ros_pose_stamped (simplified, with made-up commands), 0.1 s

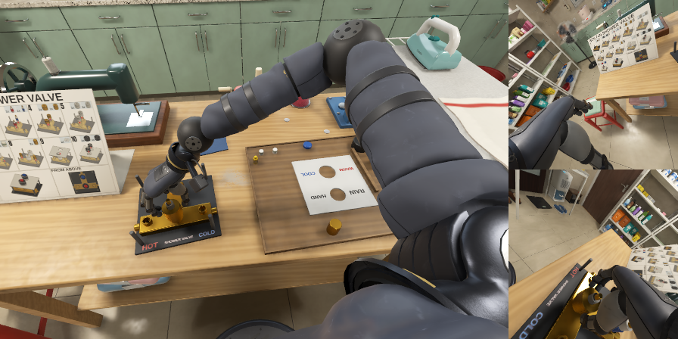R 488 -12 83, 0 -1 -100, 19 98 0, 49, tips 15 15 124, 24 78 125, 6 79 125, -10 40 66, -22 39 60. L 291 466 314, 0 0 -100, -98 -18 0, 96, tips 15 12 123, 21 -106 124, 4 -106 125, -13 -107 122, -28 -104 102. Base. Head -30 50. Camera 117 -39 595, 56 -32 -77, -50 -87 0
right_pose: {position: {x: 0.4885, y: -0.0120, z: 0.0828}, orientation: {x: 0.093, y: 0.996, z: -0.003, w: 0.002}}
right_gripper: {position: 0.0490}
right_thumb: {thumb_x: 0.0146, thumb_y: 0.0146, thumb_z: 0.1244}
right_index: {index_x: 0.0238, index_y: 0.0782, index_z: 0.1251}
right_middle: {middle_x: 0.0061, middle_y: 0.0789, middle_z: 0.1254}
right_ring: {ring_x: -0.0101, ring_y: 0.0404, ring_z: 0.0659}
right_little: {little_x: -0.0216, little_y: 0.0388, little_z: 0.0599}
left_pose: {position: {x: 0.2912, y: 0.4656, z: 0.3137}, orientation: {x: 0.769, y: -0.639, z: -0.002, w: 0.001}}
left_gripper: {position: 0.0960}
left_thumb: {thumb_x: 0.0151, thumb_y: 0.0121, thumb_z: 0.1231}
left_index: {index_x: 0.0211, index_y: -0.1057, index_z: 0.1242}
left_middle: {middle_x: 0.0040, middle_y: -0.1062, middle_z: 0.1253}
left_ring: {ring_x: -0.0125, ring_y: -0.1069, ring_z: 0.1216}
left_little: {little_x: -0.0281, little_y: -0.1044, little_z: 0.1022}
base: {forward: 0.0000, left: 0.0000, turn_left: 0.000}
head: {pan: -0.525, tilt: 0.874}

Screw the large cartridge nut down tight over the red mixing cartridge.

right_pose: {position: {x: 0.4888, y: -0.0112, z: 0.0827}, orientation: {x: 0.098, y: 0.995, z: -0.003, w: 0.002}}
right_gripper: {position: 0.0466}
right_thumb: {thumb_x: 0.0146, thumb_y: 0.0171, thumb_z: 0.1244}
right_index: {index_x: 0.0238, index_y: 0.0758, index_z: 0.1251}
right_middle: {middle_x: 0.0061, middle_y: 0.0764, middle_z: 0.1254}
right_ring: {ring_x: -0.0102, ring_y: 0.0399, ring_z: 0.0656}
right_little: {little_x: -0.0213, little_y: 0.0387, little_z: 0.0599}
left_pose: {position: {x: 0.2912, y: 0.4660, z: 0.3135}, orientation: {x: 0.769, y: -0.639, z: -0.001, w: 0.001}}
left_thumb: {thumb_x: 0.0150, thumb_y: 0.0120, thumb_z: 0.1231}
